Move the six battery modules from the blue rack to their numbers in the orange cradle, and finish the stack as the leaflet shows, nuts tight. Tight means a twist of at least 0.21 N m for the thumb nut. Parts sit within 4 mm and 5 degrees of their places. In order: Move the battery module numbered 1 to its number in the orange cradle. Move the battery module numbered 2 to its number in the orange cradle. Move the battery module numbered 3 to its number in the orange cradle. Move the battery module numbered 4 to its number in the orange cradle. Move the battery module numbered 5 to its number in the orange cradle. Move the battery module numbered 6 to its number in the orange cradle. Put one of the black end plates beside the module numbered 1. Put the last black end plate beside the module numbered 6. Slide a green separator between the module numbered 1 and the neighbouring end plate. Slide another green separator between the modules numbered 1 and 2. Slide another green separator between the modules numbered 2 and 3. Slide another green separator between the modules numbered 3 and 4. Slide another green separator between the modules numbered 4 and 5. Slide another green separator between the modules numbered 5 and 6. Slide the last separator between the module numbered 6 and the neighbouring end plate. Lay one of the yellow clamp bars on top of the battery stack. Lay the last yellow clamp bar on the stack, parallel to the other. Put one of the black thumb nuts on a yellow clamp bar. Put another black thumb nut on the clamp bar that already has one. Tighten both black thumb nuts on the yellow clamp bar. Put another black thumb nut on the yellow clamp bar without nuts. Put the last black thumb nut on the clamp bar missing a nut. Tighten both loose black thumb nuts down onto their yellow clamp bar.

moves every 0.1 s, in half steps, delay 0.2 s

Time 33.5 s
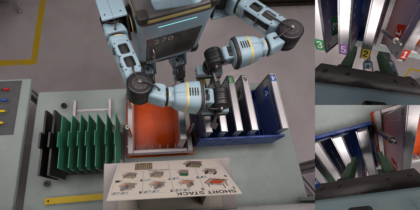C569 R565782343501600500400501495053e488719350 L563782387501600499400501495054e635716409

R500546500 L500546500e499526497
R500536500 L500536500
R501516498 L500518500
hold
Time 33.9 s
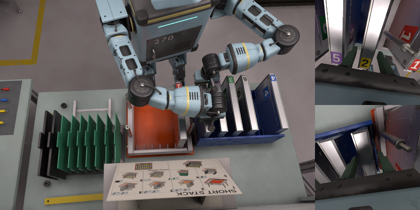C569 R565792343501600500400501495053e489724351 L563792387501600500400501495054e635722408

hold
R500500500500500500460 L500500500502500501460
R500500500500500500460 L500500500502500501460
R500500500500500500460 L500500500500500500460
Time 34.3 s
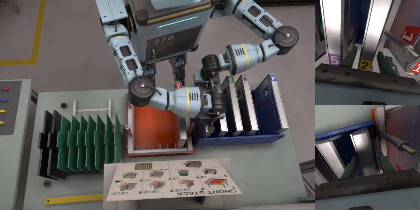C569 R565793343501600500400501495045e489725351 L563793387501600500400501495053e635723408

R499500502500500500465 L500498500498500499462
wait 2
R499498502
R499490502 L500490500
R499478502 L500478500
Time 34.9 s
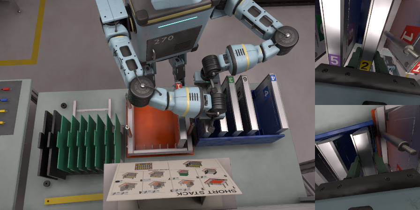C569 R565793343501600500400501495034e489725351 L563793387501600500400501495035e635723408

R499460502 L500460500
R500440500500498500500 L498440499
R499422502e497452501 L498414499497500501500
R498402504e497448501 L499404502
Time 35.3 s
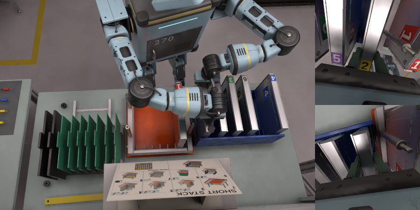C569 R565788343501600500400501495034e488722350 L563788387501600500400501495035e635720408

R499388502e496444503 L498392499
R499384502e497442505 L498388499496500498500
R498384504e498442508 L499386502
R499382502e501442512 L499384502
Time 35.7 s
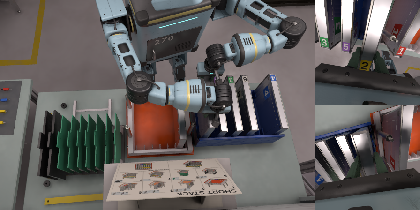C569 R565767343501600500400501495034e487711351 L563767387501600500400501495035e636708410

R499380502e505440516 L499382502
R499382502e506442519 L497384501
R499386502e508446523 L497388501
R497392501e510450523 L496396500
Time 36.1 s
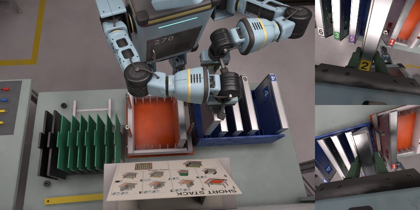C569 R565744343501600500400501495034e488699354 L563744388501600501400501495035e634696413

R489406499e501456519 L490408497
R480424494e491464513 L479426493
R464442488e474476502 L465444486
R451456481e460482495 L451458481
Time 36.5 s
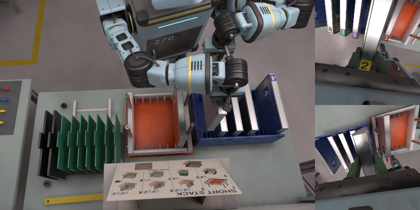C569 R563726342501600500400501495034e489691357 L561726387501600501400501495035e630687414

R440474477e446492487 L441474475
R437486478e443498484 L436486475
R447490481e449498489 L448490479
R463488489e462490498 L462490487
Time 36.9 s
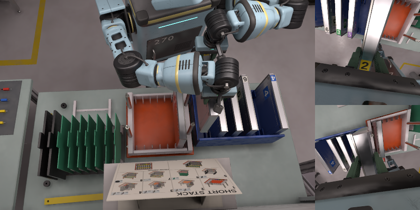C569 R551722337501600499400501495035e479689354 L550721382501600501400501495035e620682408

R481486497e478490502 L482488495
Re494494503
hold
hold
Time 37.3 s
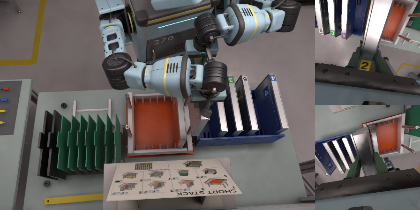C569 R546722335501600499400501495034e474688353 L544722380500600500400500495035e615682406

L499488502
B499495500
B497488500
B494480500
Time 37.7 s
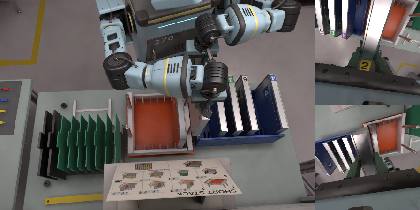C569 R546722335501600499400501495034e473688353 L544722380500600501400500495035e614682406

B492474501
B491470501
B491470501
B492473500
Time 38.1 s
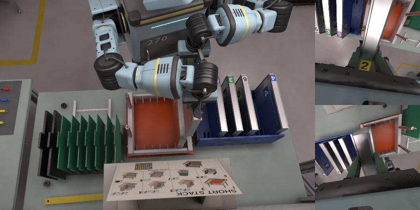C569 R535722335501600499400501495034e463688353 L533721379500600501400500495035e604682405

B494478500
B497486501
B499494501
hold
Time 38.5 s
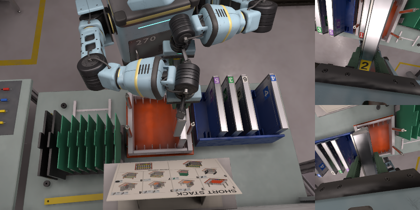C569 R524722334501600499400501495034e453688352 L523721379500600501400500495035e594682405

hold
hold
hold
hold
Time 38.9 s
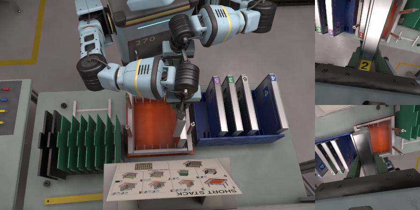C569 R526722334501600499400501494034e453688352 L524722379500600501400500495035e594682405

hold
hold
hold
R496502503500500500500 L496504503500500500500
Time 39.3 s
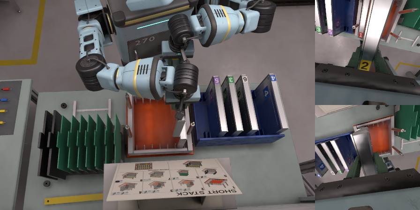C569 R525722334501600499400501495034e453688352 L523722378500600501400500495035e594682405

R492520503 L495520502
R490534502500500500500 L493534501
R493536501 L496536500500500500500
R496548503 L496548503
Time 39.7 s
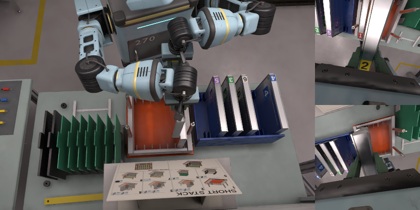C569 R524728334501600499400501495034e451692350 L522728378500600501400500495035e594685403

R498562504 L498562504
R498576504e489538487 L498574504
R498582504e490538488 L499580502
R498582504e494540490 L498580504e503540486
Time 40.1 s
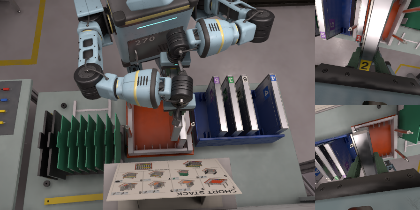C569 R524744334502600499400502495034e448699347 L522743378500600500400500495035e595692400

R497576505e497540492 L500576504e502538488
R499562506e498532495 L500562504e498532490
R499552506e500526496 L500550504e497528492
R498536504e501518498 L500536504e497520494
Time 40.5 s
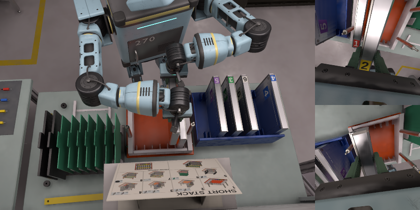C569 R524763333502600499400502495034e447709345 L522763378500600500400500495035e596702397

R498522504e501512498 L499522502e497512496
R498504504e502502501 L499504502e498502499
Re502498501 L500494504e498496499
Le499492502
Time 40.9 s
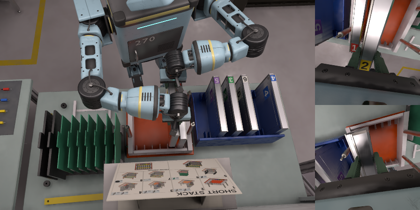C569 R524771333502600499400502495034e447713344 L522771378500600501400500495035e596706396

hold
R498490504 L501490503
R498506504 L499506502
R496524503499498497500e495512497 L496524503499500497500
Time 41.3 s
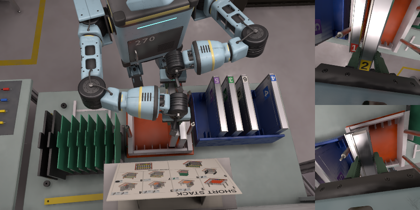C569 R524771334502600499400502495034e447713344 L522771378501600500400501495035e596706396

R494534503e492518498 L495534502
R494532503499498497500e492518498 L495530502500500496500
R494522503499498497500e492514498 L495522502
R493520505500498496500e489512499 L494518503500500496500
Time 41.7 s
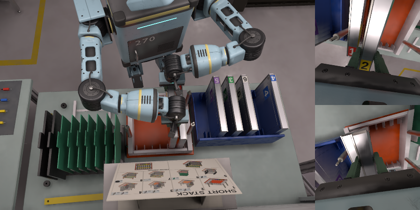C569 R523780333504600499400503495034e445717344 L521780377503600500400503495035e594710394

R493516505e491508500 L495514502
R494512503e496508500 L495512502
R497514505e501510498 L499512502
R500512504e504506500 L501510503
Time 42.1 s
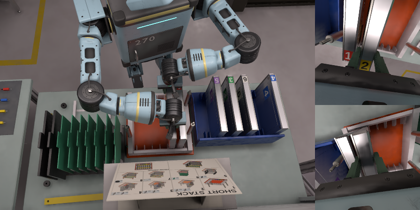C569 R522786334506600499400506495034e443721344 L521786378505600500400505495035e591713393

R500510504e509504500 L501508503
R500506504499498502500e509504500 L502506501499500502500
R500502504e506502501 L501500503
R498496504e503498499
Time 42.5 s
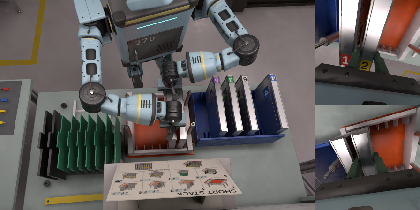C569 R523790334505600499400505495035e445723344 L521790378504600500400504495035e591716392

Re500496500
hold
hold
R498502504500500500510 L499500502500500500510
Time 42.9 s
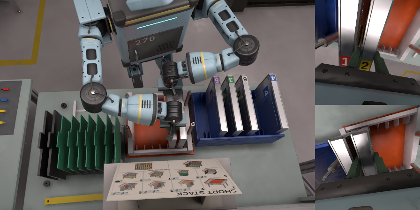C569 R523791334505600499400505495034e445724344 L521791378504600500400504495035e591717393

R498502504500500500504 L499500502500500500504
hold
hold
R497500501 L502498501
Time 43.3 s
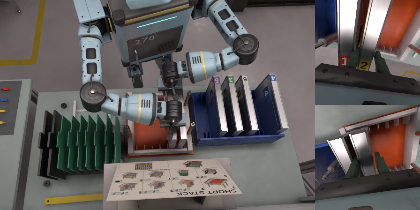C569 R523791334505600499400505495038e445724344 L521791378504600500400504495039e591717393

R497486501 L500484500
R497470501e499478497 L500468500
R498454499e498468499 L500458500e503468504
R497448501 L500452500498500499500
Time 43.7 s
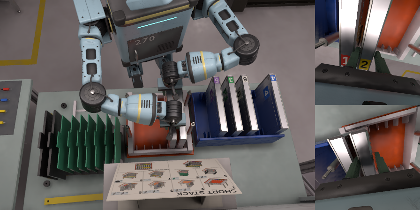C569 R523789334505600499400505495039e444722344 L521788378504600500400504495039e592715393

R502438501502498501500 L504442502
R509440505502498501519 L511440506500500500519
R526450511499500502500 L526450511
R542464520 L541466517499500502500
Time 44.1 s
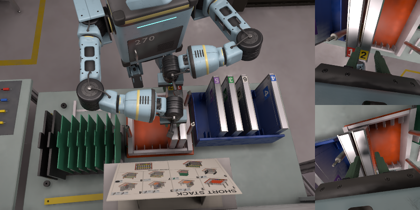C569 R523777335505600500400505494039e445716344 L522777378504600500400504495040e593708395

R557482525500500504500 L557484525498500504500
R565492527 L564494529
R558498526e561492516 L557498525501500503500
R542498520499500502500e545492513 L540498519
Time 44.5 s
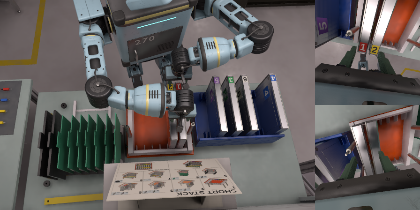C569 R534772339502600500400502494057e457714346 L533772383502600499400502495058e605706402

R520496508 L519498510
R505500503
hold
hold
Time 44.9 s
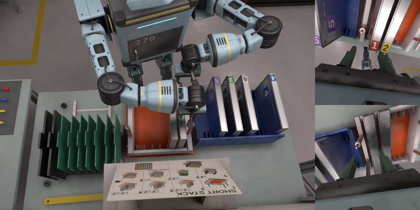C569 R540772342501600500400501494057e463713348 L538772386501600500400501495058e611707407

L502500501
B501503500
B502507500
B503512500
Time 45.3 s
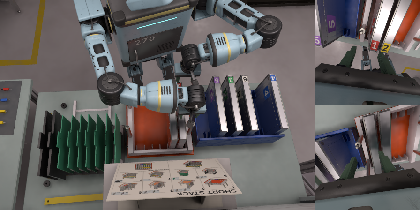C569 R540772342502600500400502494057e463713348 L539772386501600500400501495058e611707407

B505517500
B506521500
B507525500
B508529500
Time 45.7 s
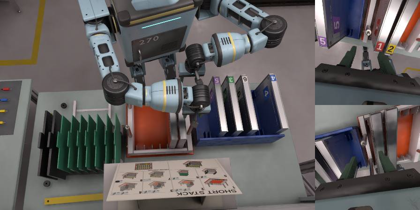C569 R547772342502600500400502494057e470713348 L546772386501600500400501495058e618707407

B509532500
B509534500
B510536500
B510537500
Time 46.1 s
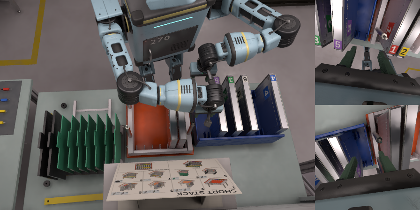C569 R561772343502600500400502494057e484713349 L560772387501600500400501495058e632707408

R500500500 B511537500
B510537500
B510536500
B510535500
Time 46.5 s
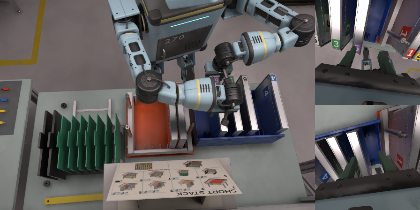C569 R578772344502600499400501494057e501713350 L576772388501600500400501495058e649707409

B509532500
B508529500
B507526500
B506522500
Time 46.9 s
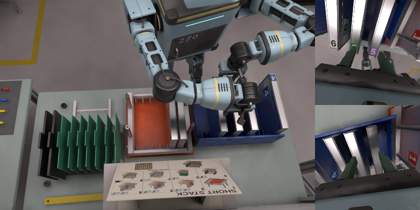C569 R593772345501600500400501494057e515713351 L591772389501600500400501495058e663707410

B505517500
B504513500
B502508500
B501503500
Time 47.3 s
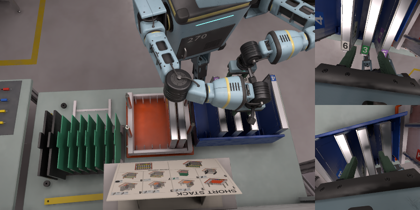C569 R601772346501600499400501494057e523713351 L599772389501600500400501495058e672707410

hold
hold
hold
hold
